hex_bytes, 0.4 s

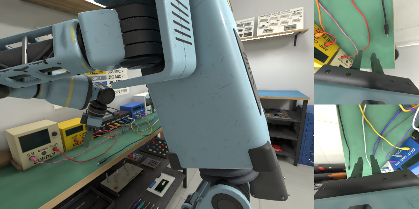R -25 257 958, 0 90 43, -99 -7 15, 22. L -301 256 542, -42 90 -9, 38 9 -92, 26. Base. Camera 1143, -1 22 98, 100 6 0

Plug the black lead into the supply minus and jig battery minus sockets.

4964C697C9B87E8A6ED219918F47F36487DB5BFC42800800800
